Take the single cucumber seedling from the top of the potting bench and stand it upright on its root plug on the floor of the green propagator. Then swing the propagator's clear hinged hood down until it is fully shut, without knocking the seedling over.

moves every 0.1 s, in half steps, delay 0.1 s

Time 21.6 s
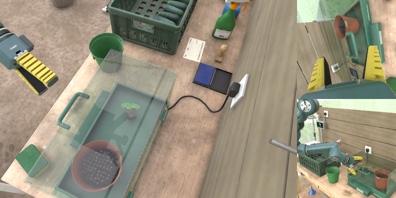C562 R439615318563560451443579524092e391571421

hold
hold
hold
hold
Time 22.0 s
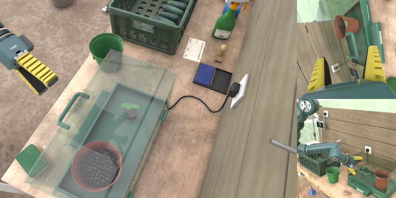C562 R439615318563560451443579524092e391571421

done
